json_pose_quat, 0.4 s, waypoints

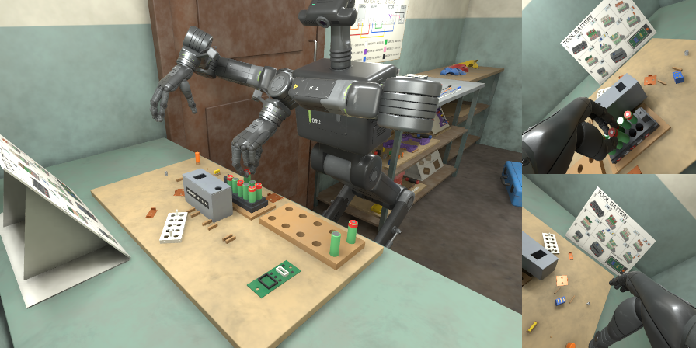R 488 -269 211, 0 0 -100, 100 0 0, 96, tips 15 -12 123, 21 106 124, 4 106 125, -13 107 122, -28 104 102. L 464 21 112, 3 -1 -100, -99 13 -3, 9, tips 14 -33 124, 25 -58 126, 6 -55 125, -10 -43 56, -22 -42 51. Base. Camera 952 608 468, -61 -67 -43, -74 68 -1
{"right": {"position": [0.488, -0.269, 0.211], "rotation": [0.001, -0.707, -0.707, 0.001], "gripper": 0.096, "thumb": [0.015, -0.012, 0.123], "index": [0.021, 0.106, 0.124], "middle": [0.004, 0.106, 0.125], "ring": [-0.013, 0.107, 0.122], "little": [-0.028, 0.104, 0.102]}, "left": {"position": [0.464, 0.021, 0.112], "rotation": [0.010, -0.658, 0.752, -0.014], "gripper": 0.009, "thumb": [0.014, -0.033, 0.124], "index": [0.025, -0.058, 0.126], "middle": [0.006, -0.055, 0.125], "ring": [-0.010, -0.043, 0.056], "little": [-0.022, -0.042, 0.051]}, "base": [0.000, 0.000, 0.000]}

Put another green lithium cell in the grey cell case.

{"right": {"position": [0.488, -0.270, 0.211]}, "left": {"position": [0.464, 0.022, 0.104], "gripper": 0.000, "thumb": [0.017, -0.044, 0.121], "index": [0.022, -0.048, 0.122], "middle": [0.006, -0.051, 0.123]}}
